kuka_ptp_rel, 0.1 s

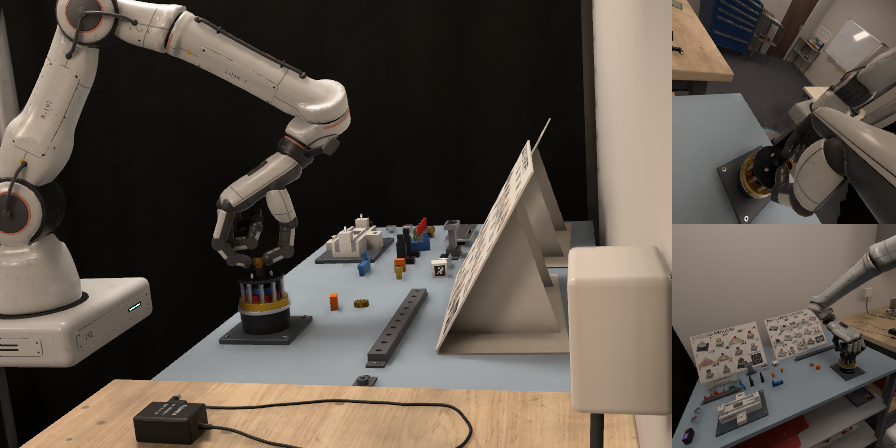R joints -13 23 100 -49 118 128, 467 39 113, -4 -2 -100, -88 -47 5, 7, tips 23 45 155, 25 85 157, 9 62 106, -14 57 94, -30 56 84. Torso joints 506. Base. Camera 948 -1183 424, -26 95 -19, 96 25 -9

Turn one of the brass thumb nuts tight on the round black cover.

PTP_REL {A1 -0.06, A2 0.19, A3 -0.29, A4 -0.06, A5 0.17, A6 -0.07}
GRIP(2.1)
